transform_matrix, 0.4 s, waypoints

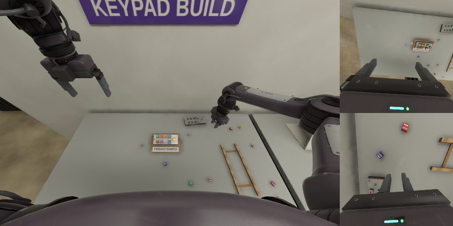R 540 -296 62, 0 0 -100, -97 -26 0, 29. L 431 275 432, 0 0 -100, 0 -100 0, 110. Base. Head 0 51. Camera 132 -1 695, 62 0 -78, 0 -100 0
right matrix: 0.261 -0.965 0.001 0.540 -0.965 -0.261 0.001 -0.296 -0.001 -0.001 -1.000 0.062; gripper: 0.029
left matrix: 1.000 0.000 -0.002 0.431 0.000 -1.000 -0.001 0.275 -0.002 0.001 -1.000 0.432; gripper: 0.110
base: 0.000 0.000 0.000
head: 0.001 0.896

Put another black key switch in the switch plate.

right matrix: 0.453 -0.892 0.001 0.462 -0.892 -0.453 0.005 -0.439 -0.004 -0.003 -1.000 0.062
left matrix: 1.000 0.000 -0.002 0.431 0.000 -1.000 0.000 0.274 -0.002 0.000 -1.000 0.432
